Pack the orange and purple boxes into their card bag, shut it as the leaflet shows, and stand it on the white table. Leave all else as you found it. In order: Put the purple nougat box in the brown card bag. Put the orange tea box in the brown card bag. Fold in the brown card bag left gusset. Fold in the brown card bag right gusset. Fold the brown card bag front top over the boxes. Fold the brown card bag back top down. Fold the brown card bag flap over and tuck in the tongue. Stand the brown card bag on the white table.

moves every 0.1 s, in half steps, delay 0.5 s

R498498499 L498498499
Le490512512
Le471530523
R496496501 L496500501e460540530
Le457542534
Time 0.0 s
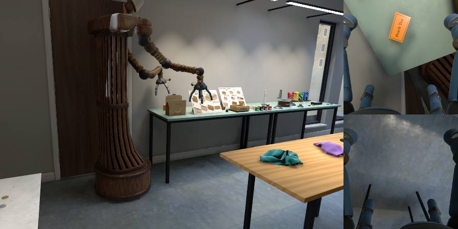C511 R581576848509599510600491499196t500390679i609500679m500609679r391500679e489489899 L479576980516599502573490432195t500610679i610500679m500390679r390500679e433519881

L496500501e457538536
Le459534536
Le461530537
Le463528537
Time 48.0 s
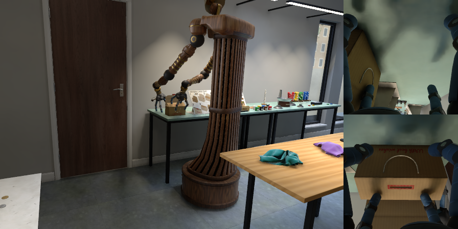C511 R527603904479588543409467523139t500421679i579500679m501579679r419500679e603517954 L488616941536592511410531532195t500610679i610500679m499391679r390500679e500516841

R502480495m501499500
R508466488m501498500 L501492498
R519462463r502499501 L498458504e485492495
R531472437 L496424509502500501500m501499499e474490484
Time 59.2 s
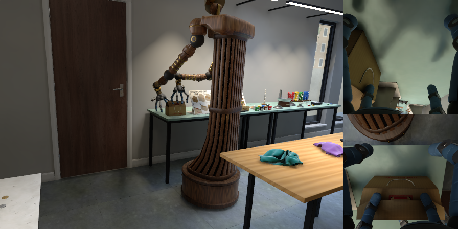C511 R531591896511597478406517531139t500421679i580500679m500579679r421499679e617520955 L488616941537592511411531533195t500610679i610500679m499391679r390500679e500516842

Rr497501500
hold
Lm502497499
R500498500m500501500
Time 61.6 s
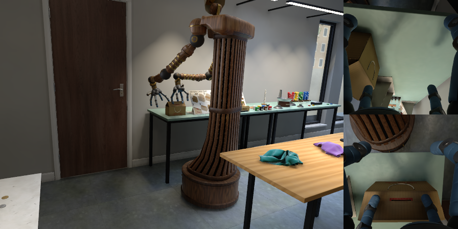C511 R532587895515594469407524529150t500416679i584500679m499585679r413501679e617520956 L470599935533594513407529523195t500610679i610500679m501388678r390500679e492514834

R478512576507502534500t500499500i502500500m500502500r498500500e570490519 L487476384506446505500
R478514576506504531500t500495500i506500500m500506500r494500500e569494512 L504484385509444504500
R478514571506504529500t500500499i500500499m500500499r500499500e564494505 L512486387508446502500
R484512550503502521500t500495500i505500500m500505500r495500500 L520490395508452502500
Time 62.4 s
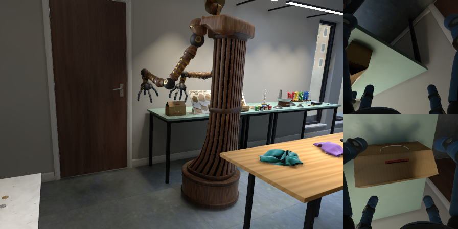C511 R524585915475597494409478535167t500407679i593500679m500593679r407500679e634514963 L444580889508594532411522460195t500610679i610500679m500390679r390500679e502534792

L534496421505458502500
L536496422505458502500
Rr499500500 L541498420505454502500e618498536
R501500498 L539498423505456502500e604494517
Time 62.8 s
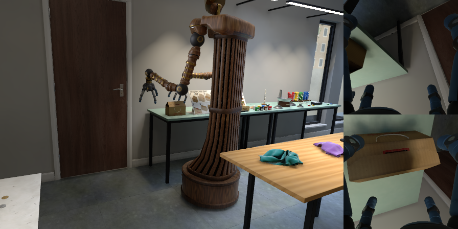C511 R522586919468595495411472535173t500404679i596500679m500596679r404500679e640514964 L448578869494592539429524434195t500610679i610500679m500390679r390500679e531546787

L527500451502474501500e560494503
L509502480
hold
hold
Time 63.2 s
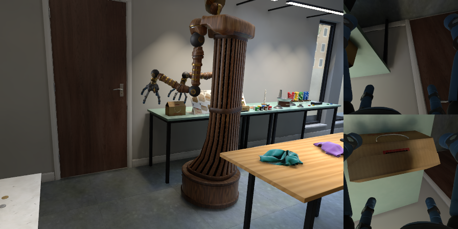C511 R522586919468595495411472535183t500399679i601500679m500601679r399500679e640514963 L455577852480589540453527416195t500610679i610500679m500390679r390500679e560549796

L501498498500500500500
hold
R503496497
hold
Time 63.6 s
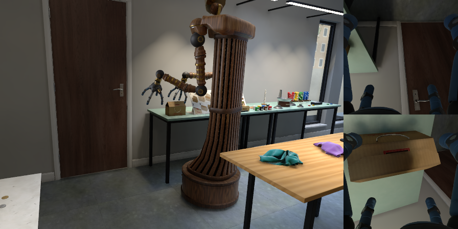C511 R522586919468595495411472535183t500399679i601500679m500601679r399500679e640514963 L459577844473588538467528410195t500610679i610500679m500390679r390500679e575548799

R502498496
hold
hold
R501504498
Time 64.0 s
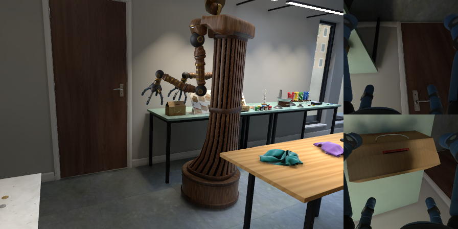C511 R522586919468595495411472535183t500399679i601500679m500601679r399500679e640514963 L459577844473588538467528410195t500610679i610500679m500390679r390500679e575548799

R501528498
R501556498
R501570498
R502570501t500502500i498500500m500498500r502500500
R503566499t500504501i495500501m500495501r505500501
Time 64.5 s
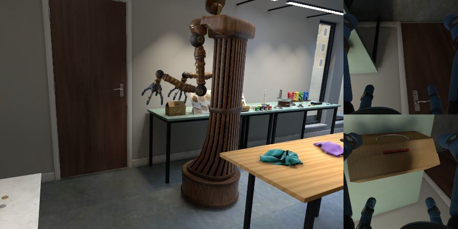C511 R522586919468595495411472535183t500399679i601500679m500601679r399500679e640514963 L459577844473588538467528410195t500610679i610500679m500390679r390500679e575548799

R502558496t500502500i499500500m500498500r502500500
R501548498t500503501i495500501m500495501r505500501
R501536498t500507501i489500502m500489502r511500502
R501520498t500499500i499500500m500498500r502500500
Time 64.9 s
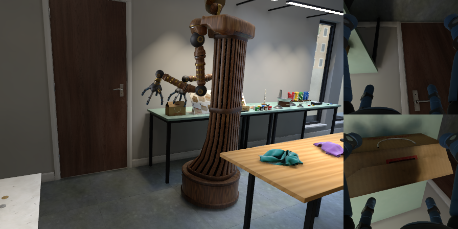C511 R522599919468595495411472535183t500399679i601500679m500601679r399500679e640517960 L459577844473588538467528410195t500610679i610500679m500390679r390500679e575548799

Rt500497499i504500499m500504499r496500499
Rr492500498
Rt500502499i500500499m500500499r499500499
R503498499t500509500i492500500m500492500r508500500
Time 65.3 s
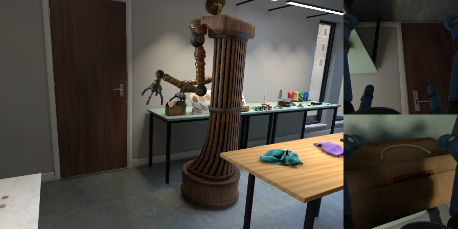C511 R522611919468595495411472535175t500403680i597500680m500597680r403500680e640521957 L459577844473588538467528410195t500610679i610500679m500390679r390500679e575548799

Rt500514500i489500500m500489500r512500500
Rt500512500i489500500m500489500r512500500
Rt500506500i490500500m500489500r511500500
Rt500503500i489500500m500490500r499500500
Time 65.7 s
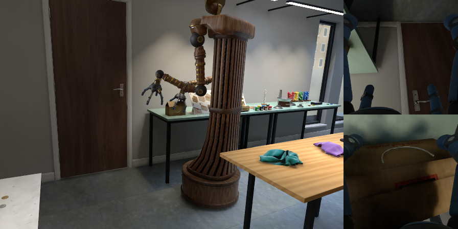C511 R522613919468595495411472535177t500401679i598500679m500598679r402500679e640522956 L459577844473588538467528410195t500610679i610500679m500390679r390500679e575548799

Rt500494500i498500500m500498500r503500500
Rt500500501i492501501m501491501r510499501
Rt500506501i484501500m501483500r520500500
Rt500509501i482501500m501482500r519500500
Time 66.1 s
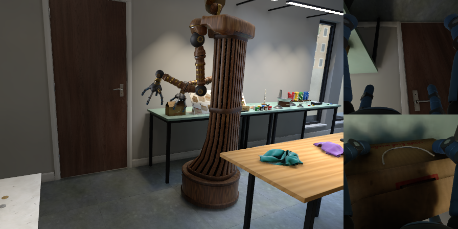C511 R522613919468595495411472535151t500415679i586500679m500586679r414500679e640522956 L459577844473588538467528410195t500610679i610500679m500390679r390500679e575548799

Rr515499500
Ri483502500r512497500
Rm503486500
Ri484503500r512496500
hold
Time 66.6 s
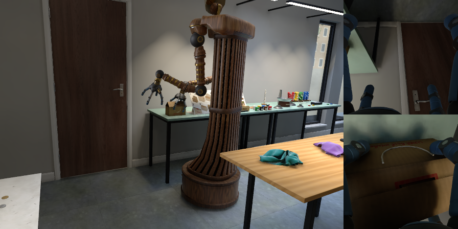C511 R522613919468595495411472535148t500414680i583499679m499581679r420501679e640521956 L459577844473588538467528410195t500610679i610500679m500390679r390500679e575548799

Rm504487500
Rr512496500
R501498498m505487500r512495500e495496506
R501492498
R501484498i484504500
R501468498
R501454498m506488500r512495500
R501442498
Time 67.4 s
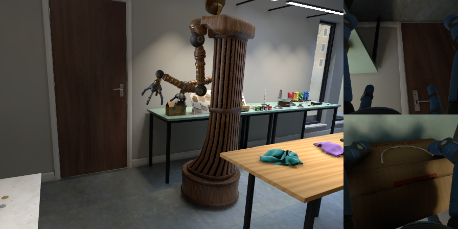C511 R522613919468595495411472535146t500414680i582498679m498579679r422502679e640521956 L459577844473588538467528410195t500610679i610500679m500390679r390500679e575548799

R499440497
R501462498
R501486498
hold
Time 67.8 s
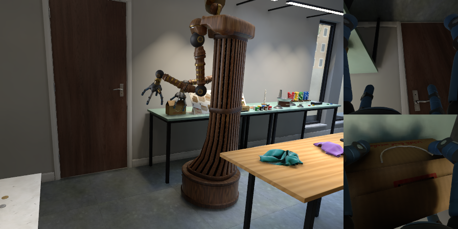C511 R522608919468595495411472535145t500414680i581497679m498579679r422501679e640520957 L459577844473588538466528410195t500610679i610500679m500390679r390500679e575548799

Rt500508501i484505500m507488500r512494500
hold
hold
hold
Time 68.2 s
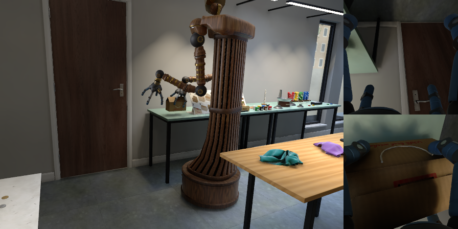C511 R522599919468595496411472535145t500414680i581497679m498579679r422501680e641518960 L459577844473588538467528410195t500610679i610500679m500390679r390500679e575548799

R499498497
Ri484506500m508488500r512493500
R501498498
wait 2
B501502502
Rt500509500m509489499r511493499 B504508508
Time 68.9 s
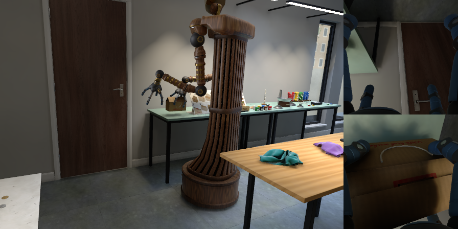C511 R522599919468595495411472535146t500413680i581497679m498578679r422500680e640518960 L459577844473588538467528410195t500610679i610500679m500390679r390500679e575548799

B508516516
B512524524
B515532531
B518540539
B521546545
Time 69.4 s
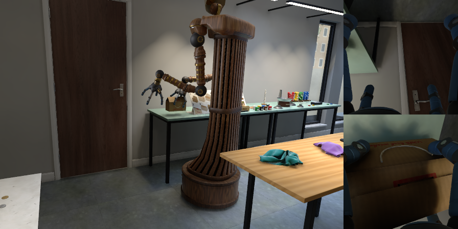C511 R522599919468595495411472535146t500413680i581497679m498578680r422500680e640518960 L459577843473588538467528410195t500610679i610500679m500390679r390500679e575548799

B524551551
Ri483506500m510489500r510492500 B525556555
B526560559
B527562561
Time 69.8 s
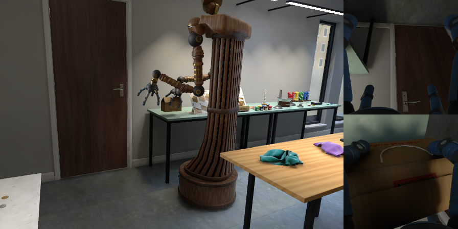C511 R506599908469595493408472529145t500413680i581497679m498578679r422500680e620518957 L448577828470589536473528408195t500610679i610500679m500390679r390500679e566549791

B528563562
B528563562
B527562562
B526560560
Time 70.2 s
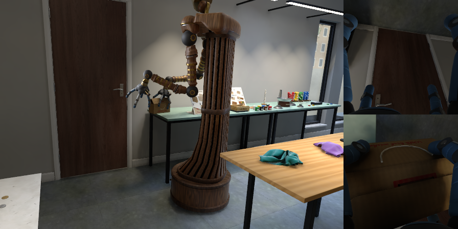C511 R473599880470595488405472514145t500413680i581497679m498578679r422500680e579518945 L427577792465589531487528405195t500610679i610500679m500390679r390500679e550548773

B525557556
Ri482507499m511489499r510491499 B523552552
B521547547
B519540540
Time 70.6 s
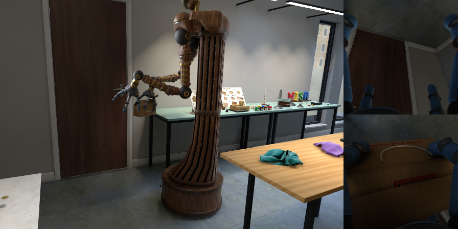C511 R438599838473595483404472496146t500413680i581497679m498578680r422500680e531518922 L410577743460588524505528404195t500610679i610500679m500390679r390500679e535548748

B516533533
B512525526
B509518518
B505509509
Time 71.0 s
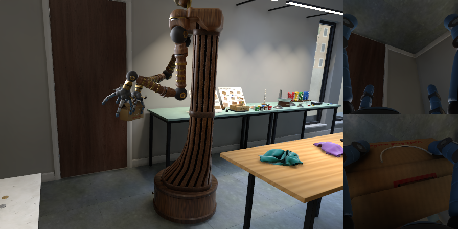C511 R414599794476595479406472480146t500413680i581497679m499578680r422500680e491518893 L403577696457588517521528407195t500610679i610500679m500390679r390500679e525548722

B503504505
B505507509
B510515519
B516524529
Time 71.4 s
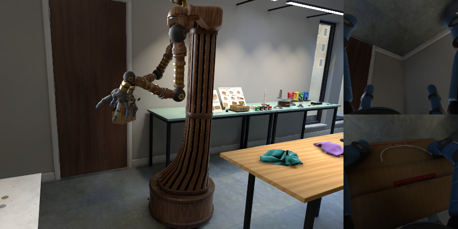C511 R403599765479595477409472470145t500413680i581497679m499578679r422500679e469518872 L402577666455588513531529409195t500610679i610500679m500390679r390500679e521548706

B521533538
B526541547
B529546554
B532550560
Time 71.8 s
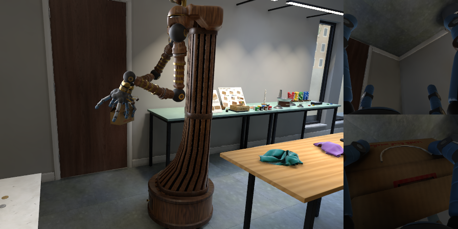C511 R401599759479595476410472468145t500413680i581497679m499578679r422499679e464518867 L403577661455588511533528410195t500610679i610500679m500390679r390500679e520548702

B533554564
B534557567
B535558569
B535558570
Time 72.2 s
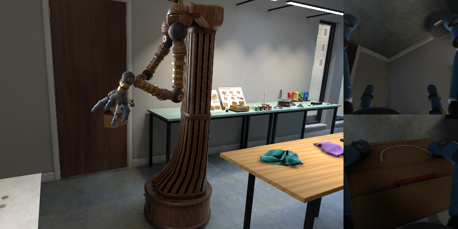C511 R392599730482595473414472458145t500413680i581497679m499578679r422499679e443518844 L405577632454589505543528414195t500610679i610500679m500390679r390500679e516549686

B534557568
B533554564
B531549559
B528544554
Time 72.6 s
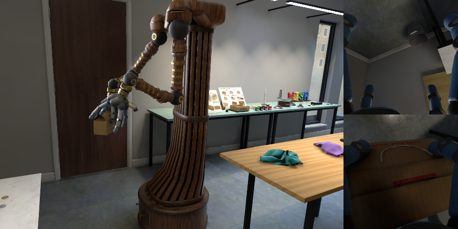C511 R385599680487595470423472442145t500413680i581497679m499578679r422499679e413518801 L416577586454589497559528424195t500610679i610500679m500390679r390500679e515548661

B524538547
B520531538
B515523528
B510515519
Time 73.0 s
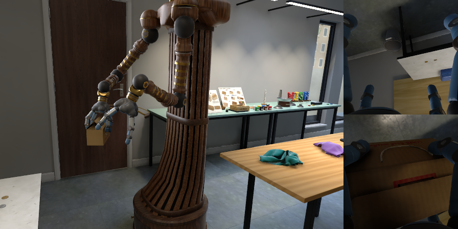C511 R388599624494595469437472428145t500413680i581497679m499578679r422499679e391518750 L438577539455589488573528438195t500610679i610500679m500390679r390500679e520548633

B505507509
hold
hold
hold
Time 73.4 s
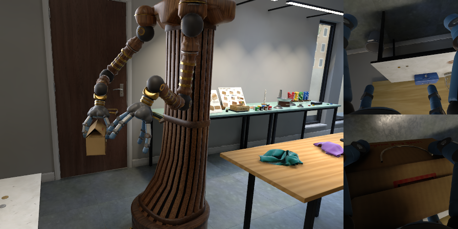C511 R397599587498595469448472419145t500413680i581497679m499578679r422499679e381518711 L459577509457588481581529449195t500610679i610500679m500390679r390500679e526548615

hold
hold
hold
hold
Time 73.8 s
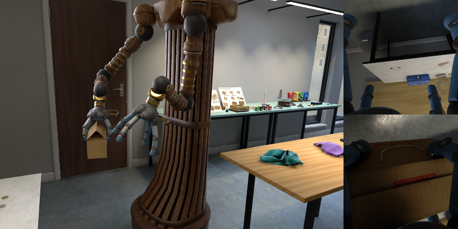C511 R400599578499595468451472418145t500413680i581497679m499578679r422499679e380518702 L464577503458588480583529452195t500610679i610500679m500390679r390500679e528548611

hold
hold
B501500500
B504502501
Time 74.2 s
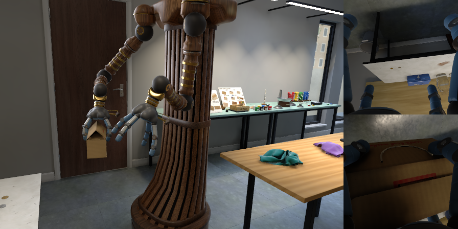C511 R400599579499595468451472418145t500413680i581497679m499578679r422499679e380518702 L464577503458588480583528452195t500610679i610500679m500390679r390500679e528548610

B510506502
B517509504
B523512505
Rt500510501i482506500m510490500r509492500 B528515507
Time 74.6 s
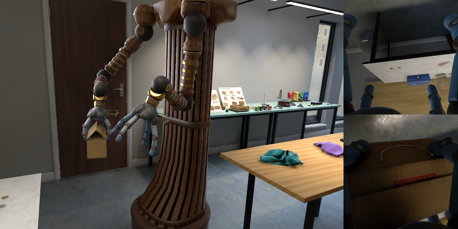C511 R400599579499595468451472418145t500413680i581497679m499578679r422499679e380518702 L464577503458588480583528452195t500610679i610500679m500390679r390500679e528548610

B533518508
B537521509
B541523509
B545525510
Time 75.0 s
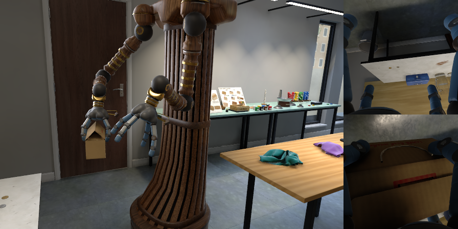C511 R399599574499595468451471418145t500413680i581497679m499578679r422499679e378518697 L464577499458588479583528452195t500610679i610500679m500390679r390500679e527548606

B548526511
B551528512
B553529512
B554530512
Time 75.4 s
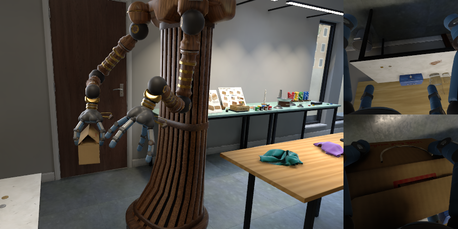C511 R395599556500595468453472416145t500413680i581497679m499578680r422499680e372518679 L461577483459588478584528454195t500610679i610500679m500390679r390500679e522548591

B555530513
B555530513
B554530512
B552529512
